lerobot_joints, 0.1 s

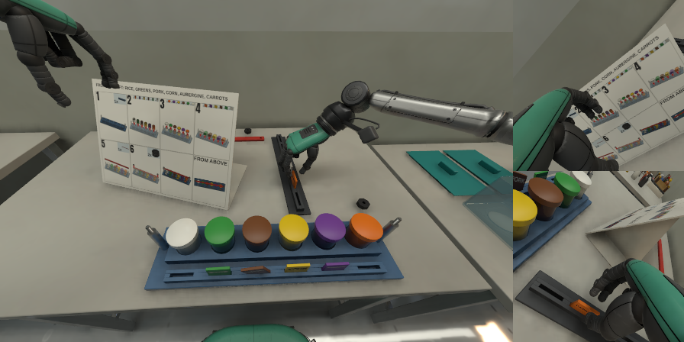R joints 107 52 -100 94 125 -63 -59, 506 -131 75, 1 0 -100, -4 100 0, 22, tips 15 28 124, 24 65 126, 6 65 125, -10 40 66, -22 39 60. L joints 91 63 -38 110 83 -101 25, 479 270 308, 0 1 -100, -96 27 0, 70, tips 14 -4 124, 23 -89 125, 6 -89 125, -10 -40 66, -21 -39 60. Torso joints 209. Base. Head -2 34. Camera 161 -3 411, 72 -3 -70, -4 -100 1
{"right_j1.pos": 106.7, "right_j2.pos": 51.7, "right_j3.pos": -99.9, "right_j4.pos": 94.4, "right_j5.pos": 124.8, "right_j6.pos": -63.1, "right_j7.pos": -58.9, "right_grip.pos": 23, "right_thumb_x.pos": 14.9, "right_thumb_y.pos": 27.9, "right_thumb_z.pos": 124.5, "right_index_x.pos": 23.5, "right_index_y.pos": 65.1, "right_index_z.pos": 125.8, "right_middle_x.pos": 6.1, "right_middle_y.pos": 65.2, "right_middle_z.pos": 125.1, "right_ring_x.pos": -9.7, "right_ring_y.pos": 40.3, "right_ring_z.pos": 65.9, "right_little_x.pos": -21.5, "right_little_y.pos": 38.8, "right_little_z.pos": 59.6, "left_j1.pos": 90.8, "left_j2.pos": 62.8, "left_j3.pos": -37.6, "left_j4.pos": 109.5, "left_j5.pos": 82.8, "left_j6.pos": -100.8, "left_j7.pos": 24.7, "left_grip.pos": 73, "left_thumb_x.pos": 14.5, "left_thumb_y.pos": -3.7, "left_thumb_z.pos": 124.0, "left_index_x.pos": 23.5, "left_index_y.pos": -88.9, "left_index_z.pos": 125.3, "left_middle_x.pos": 6.1, "left_middle_y.pos": -89.1, "left_middle_z.pos": 125.1, "left_ring_x.pos": -9.8, "left_ring_y.pos": -40.5, "left_ring_z.pos": 65.9, "left_little_x.pos": -21.2, "left_little_y.pos": -38.8, "left_little_z.pos": 59.7, "t1.pos": 209.2, "forward.pos": 0.0, "left.pos": 0.0, "turn_left.pos": 0.0, "pan.pos": -2.3, "tilt.pos": 34.5}

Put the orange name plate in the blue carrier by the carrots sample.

{"right_j1.pos": 104.9, "right_j2.pos": 51.7, "right_j3.pos": -100.1, "right_j4.pos": 94.5, "right_j5.pos": 123.9, "right_j6.pos": -61.5, "right_j7.pos": -59.7, "right_grip.pos": 16, "right_thumb_x.pos": 14.9, "right_thumb_y.pos": 32.5, "right_thumb_z.pos": 124.5, "right_index_x.pos": 23.5, "right_index_y.pos": 60.2, "right_index_z.pos": 125.8, "right_middle_x.pos": 6.1, "right_middle_y.pos": 61.7, "right_middle_z.pos": 125.1, "right_ring_x.pos": -9.8, "right_ring_y.pos": 40.3, "right_ring_z.pos": 65.9, "right_little_x.pos": -21.4, "right_little_y.pos": 38.8, "right_little_z.pos": 59.7, "left_j1.pos": 90.8, "left_j2.pos": 62.9, "left_j3.pos": -37.6, "left_j4.pos": 109.6, "left_j5.pos": 82.8, "left_j6.pos": -100.8, "left_j7.pos": 24.7, "left_grip.pos": 73, "left_thumb_x.pos": 14.5, "left_thumb_y.pos": -3.2, "left_thumb_z.pos": 124.0, "left_index_x.pos": 23.4, "left_index_y.pos": -89.0, "left_index_z.pos": 125.3, "left_middle_x.pos": 6.1, "left_middle_y.pos": -88.7, "left_middle_z.pos": 125.2, "left_ring_x.pos": -9.9, "left_ring_y.pos": -40.4, "left_ring_z.pos": 65.1, "left_little_x.pos": -20.9, "left_little_y.pos": -38.8, "left_little_z.pos": 59.7, "t1.pos": 209.5, "forward.pos": 0.1, "left.pos": 0.0, "turn_left.pos": 0.0, "pan.pos": -2.1, "tilt.pos": 34.4}
